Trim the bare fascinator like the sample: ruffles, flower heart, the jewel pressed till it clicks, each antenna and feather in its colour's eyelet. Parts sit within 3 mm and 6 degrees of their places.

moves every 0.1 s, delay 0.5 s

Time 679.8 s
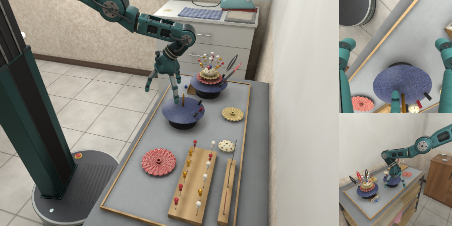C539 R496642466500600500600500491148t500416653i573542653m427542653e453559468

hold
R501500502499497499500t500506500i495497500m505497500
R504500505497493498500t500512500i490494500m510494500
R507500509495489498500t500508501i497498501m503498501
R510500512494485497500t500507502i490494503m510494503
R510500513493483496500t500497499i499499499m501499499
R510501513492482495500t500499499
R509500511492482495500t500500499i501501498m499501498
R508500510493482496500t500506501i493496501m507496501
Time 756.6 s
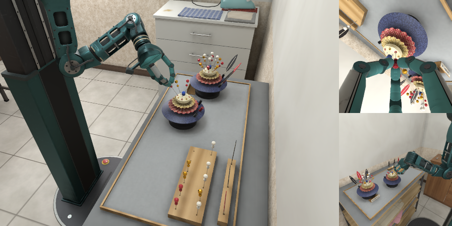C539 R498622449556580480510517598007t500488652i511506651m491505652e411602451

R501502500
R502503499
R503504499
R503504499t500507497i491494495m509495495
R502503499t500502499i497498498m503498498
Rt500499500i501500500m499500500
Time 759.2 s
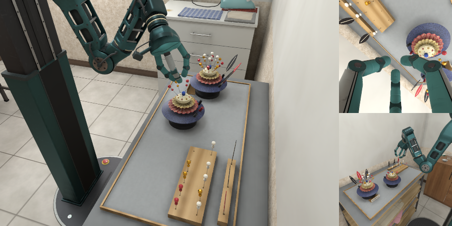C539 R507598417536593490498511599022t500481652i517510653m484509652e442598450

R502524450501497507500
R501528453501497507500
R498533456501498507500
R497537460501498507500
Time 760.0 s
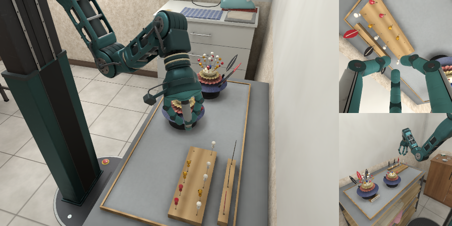C539 R510609374514599499488503599022t500481652i517510653m484509652e455588427

R496546486500498504500
R498540494500499503500
R500530499
R500521501
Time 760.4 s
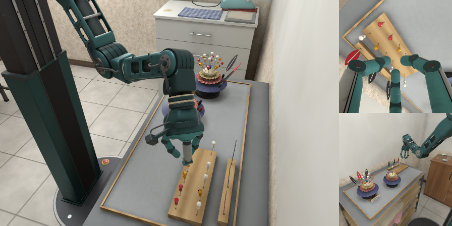C539 R508626359504600502485499599022t500481652i517510653m484509652e456585419

R500511501
hold
hold
hold
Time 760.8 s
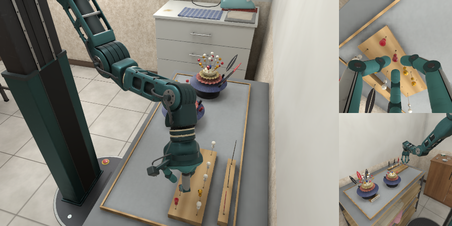C539 R506643353498600503484497599022t500481652i517510653m484509652e457582415

Rt500504500i495497500m504498500
R500500500
R500500500500499501500t500504500i495497499m504498500
Rt500504500i495497499m504498500
R500500500500500500500t500504500i495497500m504498500
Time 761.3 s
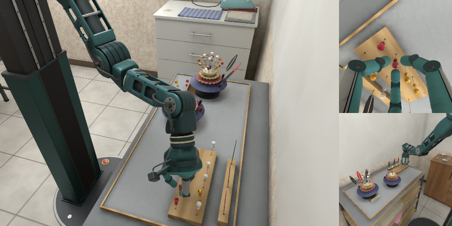C539 R506647353498600502484497599022t500481652i517510653m484509652e457582415

R500498500t500502500i498499500m502499500
R500490500t500503498i495497497m505497497
R500481500t500507496i490494494m510494494
R500476504501498502500t500510494i487492491m514492491
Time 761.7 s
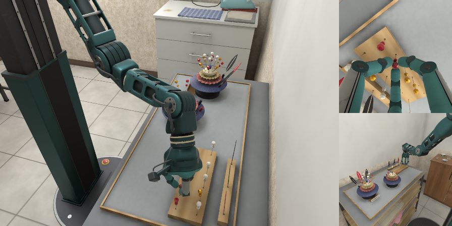C539 R506647353497600502483497598012t500485652i512507652m488507652e457582415

R498476512503495504500m513493492
R498478528504493506500
R497480544505491508500i489493493
R499483554505490509500
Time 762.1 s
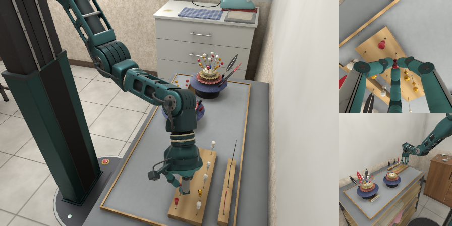C539 R506644353498600502483498599009t500487652i510506653m489506652e457582415

R501484556505491509500
R504486556505491509500
R507486556506491509500
R510488556506491508500
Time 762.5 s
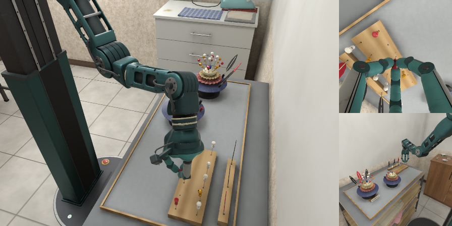C539 R505635361492599506476493597007t500487651i509505652m490506652e457583417

R514488555505492508500
R517488555505492508500
R519488555505492508500
R521490554505491508500
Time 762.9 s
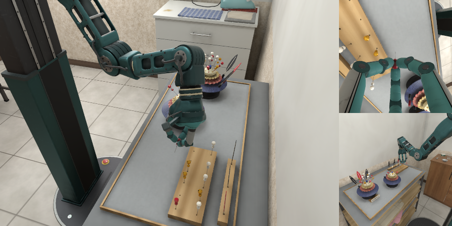C539 R506629383479597510465483592007t500487651i509505652m490506652e458587427

R524490552505491508500
R527491550506491508500
R529492547506491508500
R527494540505492508500
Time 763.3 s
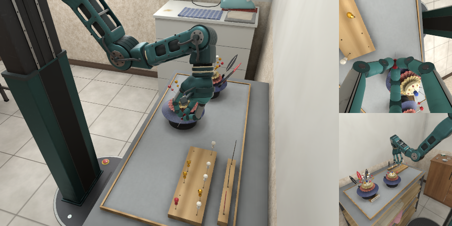C539 R511623406467593513457473586007t500487651i509505652m490506652e463586435

R522496532504493507500
R513500520504495505500
R505503510503496503500
R500504503
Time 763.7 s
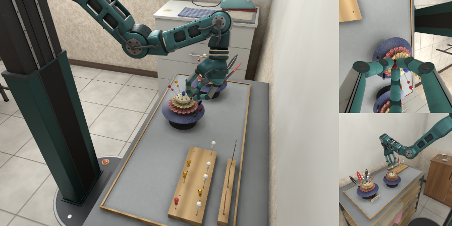C539 R521620427454588514450461578007t500487651i509505652m490506652e474580443

hold
hold
R500500500
hold
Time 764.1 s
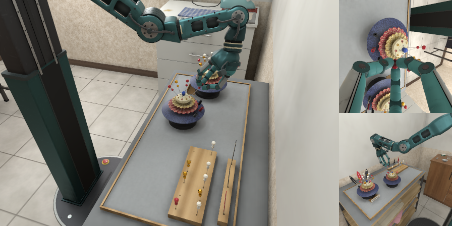C539 R529618439445582514447452570007t500487651i509505652m490506652e485569448

R498501500501501499500
R495503499502501498500t500509496i489493493m512492493
R495504499i489493493m512492493
R496504500501501500500i489493493m512492493
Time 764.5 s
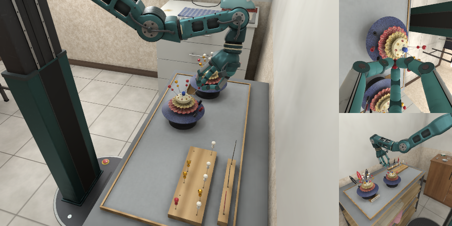C539 R528619439444582514447452569007t500487651i509505652m490506652e485568448

R497504501i489493493m512492493
R497504501i489493493m512491492
R498504501i489493493m512491492
R498503501i489493493m512491492
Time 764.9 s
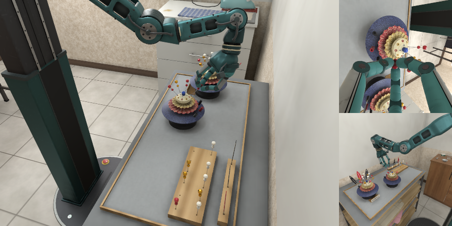C539 R527620439446583516446452569007t500487652i509505652m490506652e484570448

R498502501i489493493m512491493
Ri489493493m511491493
Ri489493493m511491492
Ri489493493m512491492
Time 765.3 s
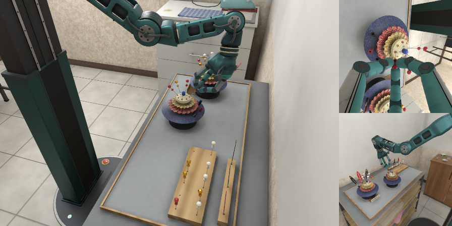C539 R526622439446582517447451569007t500487652i509505652m490506652e483572448

Ri489493493m511491492
R499502500i489493493m511491493
R497504500i489493493m511491493
R496505501i489493493m511491493
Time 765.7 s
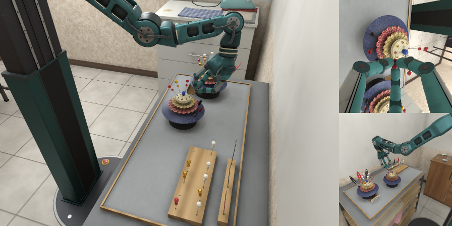C539 R526622440446582517447451569007t500487652i509505652m490506652e482573448

R497504501t500507497i492494495m509493495
Rt500502499i497498498m503498498
Rt500499500i501500500m499500500
Rt500499500
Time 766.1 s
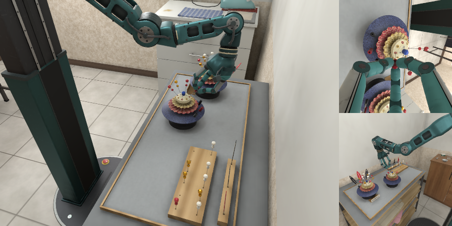C539 R525623440446582517447451569007t500487652i509505652m490506652e482573448

Rt500498500i501501500m499501500
hold
R500499500t500498500i501501500m499501500
R504494499t500497500i503502500m497502500
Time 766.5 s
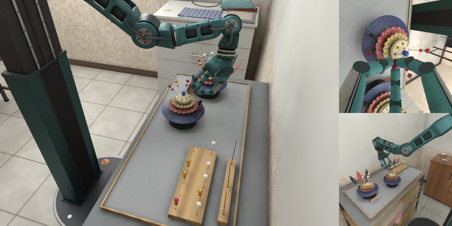C539 R524624440446582517447451569008t500487652i510506652m489506652e481574448

R508488495i505503500
R510484483499503498500t500498500m497502500
R508485470498506496500
R506486456497509494500
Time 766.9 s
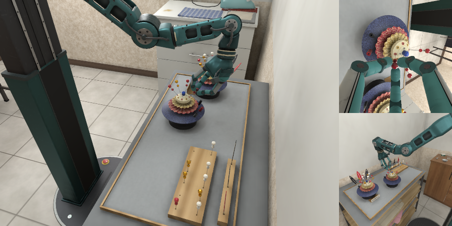C539 R524624440446582517447451569012t500485652i511506652m488507652e481574448

R504489448497510494500
R501491444496511493500t500499500
R499494444496512493500
R496497444495512493500
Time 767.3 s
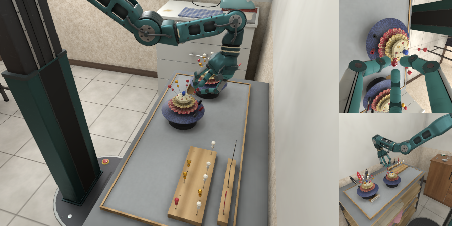C539 R527620436448583517448453571020t500482652i516509652m484509652e483571447

R494500444495511494500
R490504445495511494500
R487507446495511494500
R484512448495511494500
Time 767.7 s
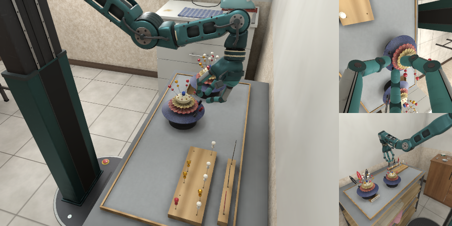C539 R529615415458589520455460580021t500481652i516509652m484509652e483569437

R481516450495510494500
R479523454495510494500
R478528459495509495500
R478537467495508496500
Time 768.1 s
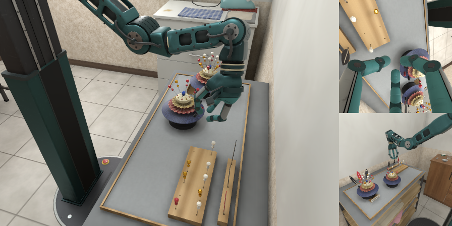C539 R526616392470593521466469589022t500480652i516509652m484509652e480568425

R480542475496506497500
R485542487497504498500
R490536496
R494529502499500499500
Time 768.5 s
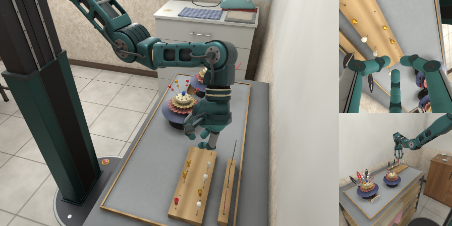C539 R518624372480596518478477595022t500480652i516509652m484509652e473570417

R497520503
R499510502
hold
R500500500
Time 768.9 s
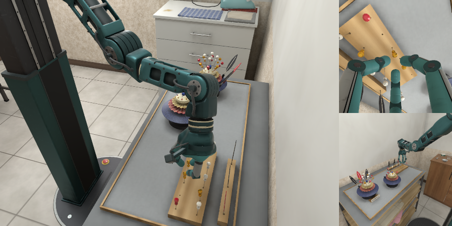C539 R511640363485598515484482597022t500480652i516509652m484509652e467574413

R500500500
Rt500502500i498499500m502499500
Rt500504500i497498500m504498500
R500500500t500504500i497498500
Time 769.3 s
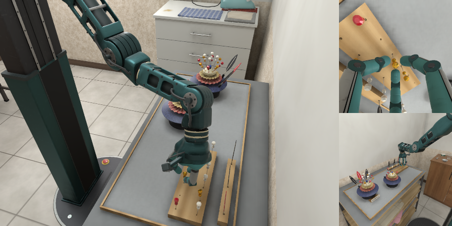C539 R510647364486598515484483597022t500480652i516509652m484509652e465575414

Rt500504500i496498500m504498500
Rt500504500i496498500m504498500
Rt500504500i496498500m504498500
R500498500t500500501i498499500m501500500
R500491500t500503498i495497497m505497497
R500482500500501500500t500508496i490494494m510494494
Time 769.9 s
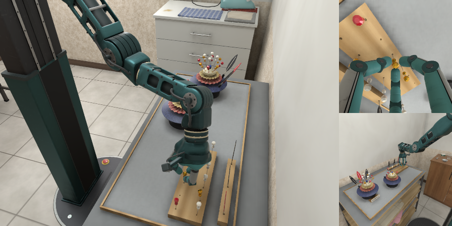C539 R510647364486598515484483597015t500484652i514508652m486508652e465575414

R499476503500501499500t500511494i487492491m514492491
R496476509501502497500t500510495i488493493
R492479522502504493500
R488482535504506489500
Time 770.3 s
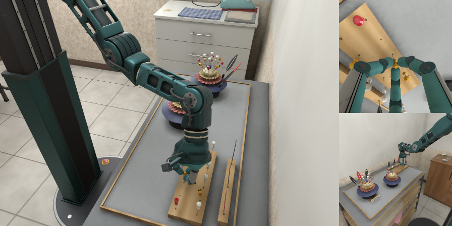C539 R510647364486598515484483597010t500486653i512507653m489507653e465575414

R486485546505506487500m512493493
R486486550506506486500
R487487552506505486500
R488487552507505487500
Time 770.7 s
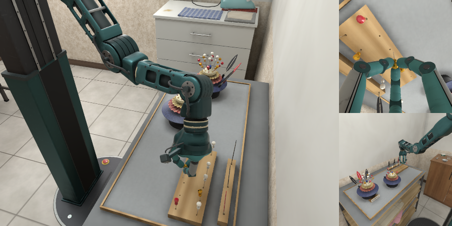C539 R510639365488598515485483597007t500488652i510506651m490506652e463579416

R488488552507504489500
R488488552508503489500
R489487552508503489500
R489486552508502490500
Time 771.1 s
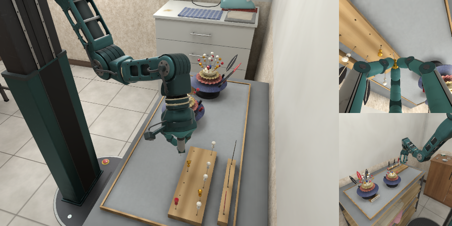C539 R505632382507598520490480598007t500488652i510506651m490506652e450591427

R490487551508501491500
R490488549508501491500
R493490543507501493500
R495493535505500495500
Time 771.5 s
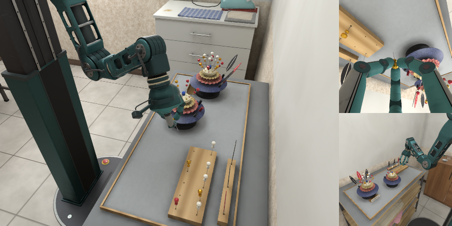C539 R501626403525593528492474596007t500488652i510506651m490506652e438598439

R499498524504500496500
R502502514
R503503507
hold
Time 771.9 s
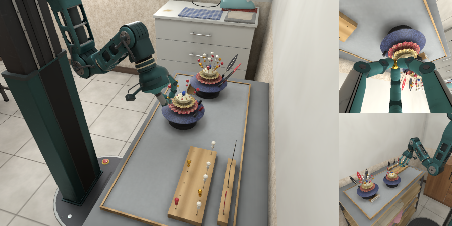C539 R497621424538585536490466593007t500488652i510506651m490506652e426601449

hold
hold
R501501501496503498500
R502503503493505496500
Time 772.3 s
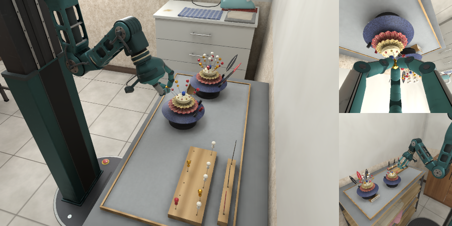C539 R496619436543581540488461591007t500488652i510506651m490506652e420602453

R502504503494504496500
R502504502498502498500
R502504501
R503504501t500510495i490494494m512492493
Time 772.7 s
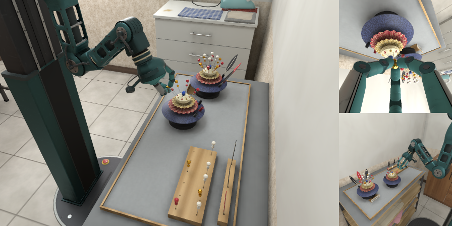C539 R497619436543581540489461592007t500488652i510506651m490506652e420602453

R503504501m512492493
R502504501m512492493
R501502501m512492493
Rm512492493
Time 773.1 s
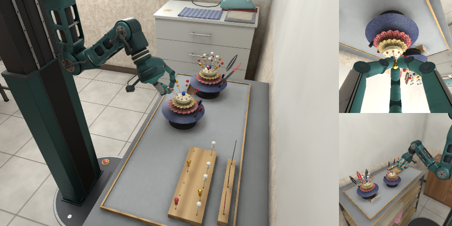C539 R498621437549581532492468594007t500488652i510506651m490506652e415602455

Rm512492493
Rm512491493
Rm512491492
R500501500m512491492
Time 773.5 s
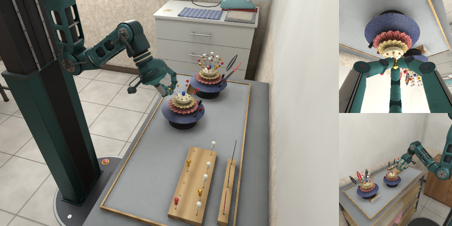C539 R499623437548581532492468594007t500488652i510506651m490506652e415602455

R501502500m512491492
R502504501m512491492
R503504501m511491492
R503504501t500508496i492495496m509493495
Rt500503499i497498499m503498499
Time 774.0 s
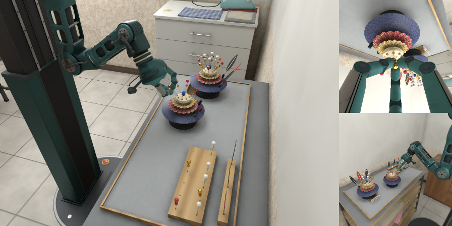C539 R499623437548581532492468594007t500488652i510506651m490506652e415602455

Rt500499500i501500500m499500500
R500500500t500499500
Rt500498499i501501499m499501499
hold
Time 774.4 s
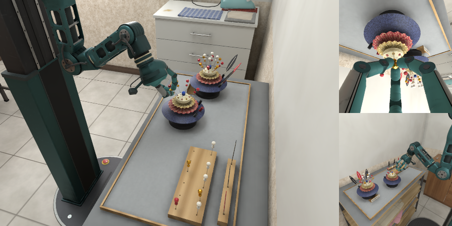C539 R500624438548581532492468594007t500488652i510506651m490506652e415602455

R499499500t500498500i502501500m499501500
R495492497t500497500i503502500m497502500
R491484490499500500500m496502500
R492479476497500501500t500498501i503502501
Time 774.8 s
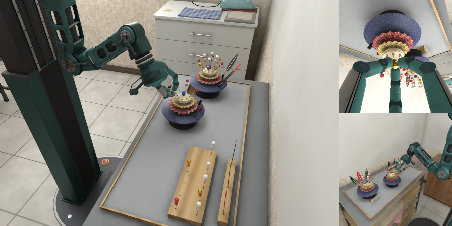C539 R500624438549581532492468594011t500486652i511507652m488507652e415602455

R495480463495500502500t500498501m498501501
R502485452493500503500
R508491446491500503500
R512496442490499504500
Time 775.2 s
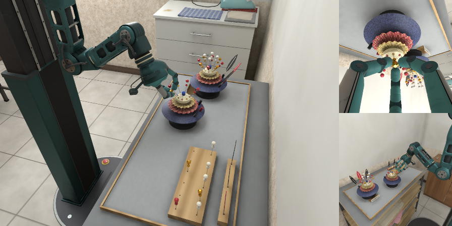C539 R499623437548581532492468594015t500484652i513508651m487508652e415602455

R512499442490499505500
R513501443491499505500
R513503444491499505500
R514506444490499505500
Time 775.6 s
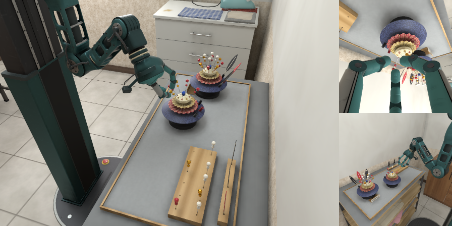C539 R497616424547584527492473596021t500481653i516509652m484509652e422602451

R514509444490499505500
R515512445491498506500
R515515445491498507500
R516520447491497507500
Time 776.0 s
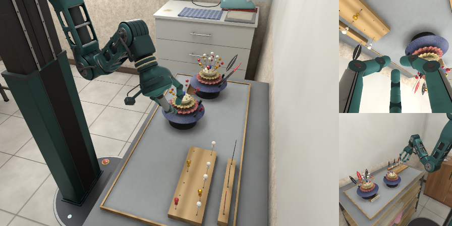C539 R502615400541590517492485599021t500481653i516509652m484510653e434599441

R517525451492497506500
R518533458493498505500
R518540466494498504500
R516542478495498503500
